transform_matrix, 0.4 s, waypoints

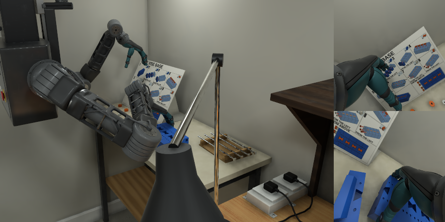R 484 -134 54, 1 3 -100, 100 -5 1, 96, tips 15 -20 119, 21 113 121, 4 111 123, -13 111 120. L 580 225 270, 0 0 -100, -100 0 0, 96, tips 15 12 123, 21 -106 124, 4 -106 125, -13 -107 122. Base. Camera -179 -1207 595, 52 78 -34, 83 -56 0
right matrix: 0.054 0.998 0.007 0.484 0.998 -0.055 0.034 -0.134 0.035 0.006 -0.999 0.054; gripper: 0.096; thumb: 0.015 -0.020 0.119; index: 0.021 0.113 0.121; middle: 0.004 0.111 0.123; ring: -0.013 0.111 0.120
left matrix: 0.000 -1.000 0.000 0.580 -1.000 0.000 0.000 0.225 0.000 0.000 -1.000 0.270; gripper: 0.096; thumb: 0.015 0.012 0.123; index: 0.021 -0.106 0.124; middle: 0.004 -0.106 0.125; ring: -0.013 -0.107 0.122
base: 0.000 0.000 0.000

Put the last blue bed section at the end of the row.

right matrix: 0.056 0.998 0.007 0.484 0.998 -0.056 0.033 -0.135 0.033 0.005 -0.999 0.053; thumb: 0.014 -0.024 0.116; index: 0.022 0.118 0.118; middle: 0.004 0.116 0.120; ring: -0.012 0.115 0.117
left matrix: 0.000 -1.000 0.000 0.580 -1.000 0.000 0.000 0.224 0.000 0.000 -1.000 0.270
